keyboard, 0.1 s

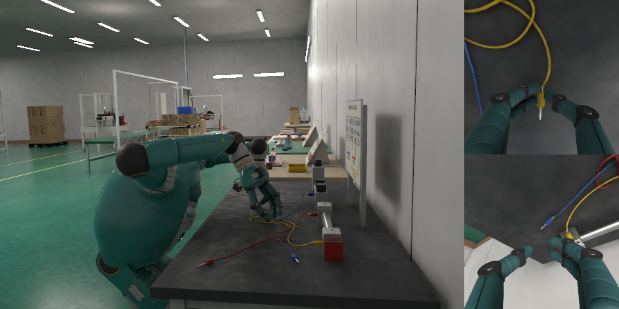R 103 301 1077, 44 86 -26, 62 -8 78, 25, tips 0 -22 145, 12 20 146, -12 20 147. L 103 392 1601, 0 100 -1, -88 0 48, 6, tips 0 12 144, 12 -9 146, -12 -13 146. Base. Camera 438, 0 12 99, 100 3 0

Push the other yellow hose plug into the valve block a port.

R> x1 L> d6 r7 w5 k1 e2 l2 x6
